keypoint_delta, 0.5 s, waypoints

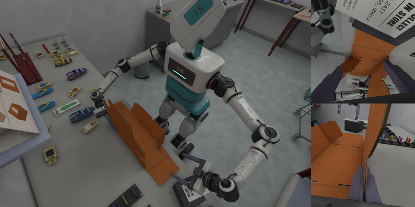R -196 864 518, 60 32 -73, -77 1 -63, 3. L 167 787 270, -53 64 55, -56 22 -80, 100. Base. Camera 1730, 5 76 65, 100 -6 0

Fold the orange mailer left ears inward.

R500503500497499497503499503 L378457536504512449508554466 B500500500
